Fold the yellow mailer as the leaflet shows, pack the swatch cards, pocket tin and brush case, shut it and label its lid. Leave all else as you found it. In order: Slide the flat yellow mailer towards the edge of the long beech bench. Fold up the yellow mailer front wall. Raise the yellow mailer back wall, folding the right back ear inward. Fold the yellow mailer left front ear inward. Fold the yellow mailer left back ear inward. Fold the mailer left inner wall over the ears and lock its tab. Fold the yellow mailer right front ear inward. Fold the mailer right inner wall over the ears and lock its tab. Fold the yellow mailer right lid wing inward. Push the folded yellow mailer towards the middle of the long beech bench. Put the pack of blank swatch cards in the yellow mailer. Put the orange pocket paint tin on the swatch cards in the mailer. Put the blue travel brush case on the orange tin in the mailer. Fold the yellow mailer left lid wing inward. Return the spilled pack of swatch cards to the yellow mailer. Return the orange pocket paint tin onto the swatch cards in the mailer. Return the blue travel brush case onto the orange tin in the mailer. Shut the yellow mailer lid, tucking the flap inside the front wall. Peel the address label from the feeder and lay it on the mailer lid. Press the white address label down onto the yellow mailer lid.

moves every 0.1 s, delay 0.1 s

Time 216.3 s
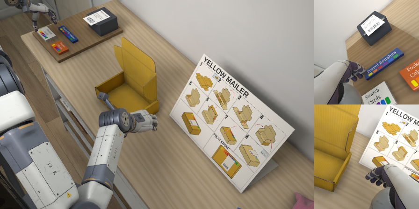C550 R484724415486597520582500557086t515496625i521597626m504597625r488598621l473595607e459669309 L362735578499600500423499436085t515503625i521404625m504403625r487403622l473405606e298631523

L491523510t500496500i500505500m500505500r500505500l500507501
L495525505t500496500i500506500m500505500r500505500l500505500
L498524502t500496500i500505500m500505500r500505500l500505500
L500516500t500496500i500505500m500505500r500505500l500504500
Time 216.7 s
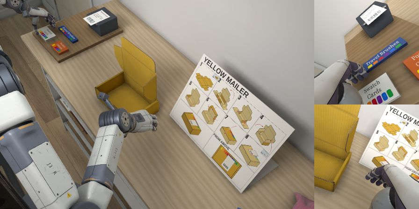C550 R484724415486597520582500557086t515496625i521597626m504597625r488598621l473595607e459669309 L359744581500600500423500436071t515497625i521411625m504411625r487410622l473420609e298644519

Lt500496500i500505500m500505500r500505500l500505500
L500500501t500496500i500505500m500505500r500505500l500505500
Lt500496500i500505500m500505500r500505500l500505500
Lt500496500i500505500m500505500r500505500l500505500
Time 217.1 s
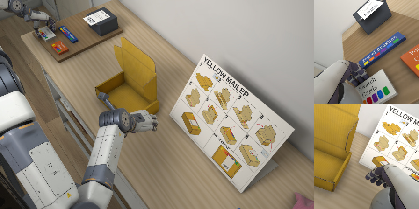C550 R484724415486597520582500557086t515496625i521597626m504597625r488598621l473595607e459669309 L359748581500600500423500436061t515492625i521418625m504416625r487416622l473426609e299649518

L500500500t500495500i500505500m500505500r500505500l500505500
Lt499500500i501500500m500505500r500505500l500505500
Lt500496500i500501500m500501500r500505500l500493500
Lt500488499i500504499m500501499r500501500
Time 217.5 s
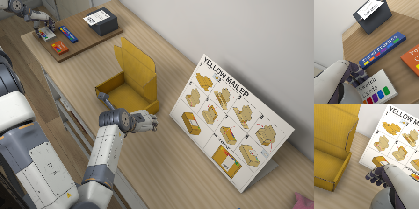C550 R484724415486597520582500557086t515496625i521597626m504597625r488598621l473595607e459669309 L359748581500600500423500436056t515491625i521421625m504421625r487422622l473432609e299649518

Lt501480498i500508499m500502499r501501500
Lt500480498i500508499m500503499r501502499
Lt500480498i500511499m500506499l500501500
Lt500481498
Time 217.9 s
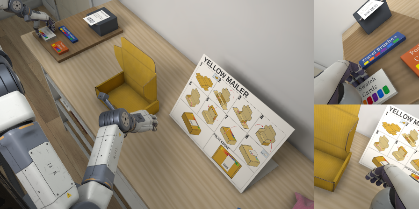C550 R484724415486597520582500557086t515496625i521597626m504597625r488598621l473595607e459669309 L359748581500600500423500436053t516489624i521421625m504421625r488421621l473425609e299649518

Lr500502500
hold
hold
hold
L501500499
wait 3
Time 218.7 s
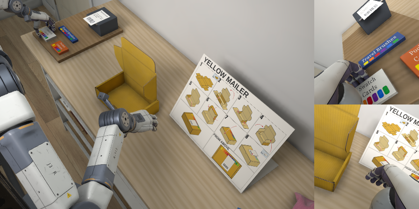C550 R484724415486597520582500557086t515496625i521597626m504597625r488598621l473595607e459669309 L359748581500600500423500436053t516489624i521421625m504421625r487421622l473425609e299649518

Le498504497
Le496510492
Le495515489
Le496517488
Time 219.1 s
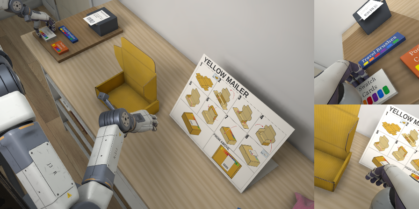C550 R484724415486597520582500557086t515496625i521597626m504597625r488598621l473595607e459669309 L360748581500600500423500436053t516489624i521421625m504421625r487421622l473425609e298651517

Le496519486
Le497521485
Le499522484
Le500517488
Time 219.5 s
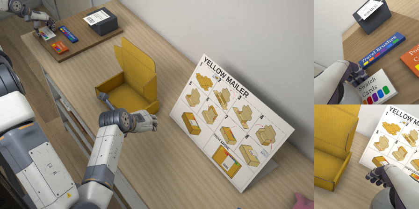C550 R484724415486597520582500557086t515496625i521597626m504597625r488598621l473595607e459669309 L359748581500600500423500436053t516489624i521421625m504421625r487421622l473425609e297658512

hold
hold
hold
L499483500t499481498
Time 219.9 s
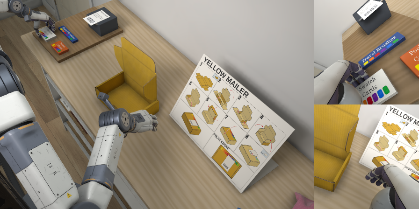C550 R484724415486597520582500557086t515496625i521597626m504597625r488598621l473595607e459669309 L359748581500600500423500436053t516489624i521421625m504421625r487421622l473425609e297663508

L499464500
L500448500
L503446496
L515454482
